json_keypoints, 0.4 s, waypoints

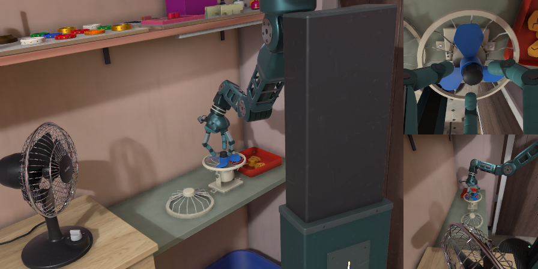R 578 3 937, -1 -12 -99, -10 -99 12, 54, tips 0 -35 152, 31 18 152, -31 18 152. Base. Camera -799 524 1549, 89 -29 -34, -33 -94 -9
{"arm": {"points": [578.9, 17.3, 1055.7, 581.8, 39.8, 932.2, 574.6, -33.5, 941.0], "thumb": [0.0, -35.3, 151.5], "index": [30.7, 17.7, 151.6], "middle": [-30.7, 17.7, 152.2]}, "base": [0.0, 0.0, 0.000]}

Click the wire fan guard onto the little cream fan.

{"arm": {"points": [532.1, 45.3, 1076.7, 554.4, 83.6, 958.3, 540.8, 5.3, 957.1], "thumb": [0.0, -39.2, 151.6], "index": [32.7, 18.8, 152.6], "middle": [-32.6, 18.7, 152.8]}, "base": [0.1, 0.0, 0.000]}
